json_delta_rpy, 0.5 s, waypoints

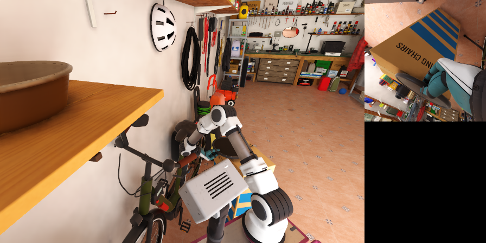R 765 -226 911, -19 -95 25, -5 -25 -97, 4, tips 15 37 124, 19 56 125, 4 56 123, -12 54 122. Camera 22 412 1666, 79 -39 -48, -45 -89 -1

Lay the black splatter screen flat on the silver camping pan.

{"arm": {"position": {"x": 0.7, "y": 7.3, "z": 43.7}, "rotation": {"roll": -0.2, "pitch": 0.0, "yaw": 0.0}, "grip": 0.00, "thumb": {"thumb_x": 3.5, "thumb_y": 27.2, "thumb_z": -12.7}, "index": {"index_x": 0.5, "index_y": -16.4, "index_z": -7.3}, "middle": {"middle_x": 0.2, "middle_y": -3.4, "middle_z": -1.4}, "ring": {"ring_x": 0.7, "ring_y": -3.6, "ring_z": -1.4}}}
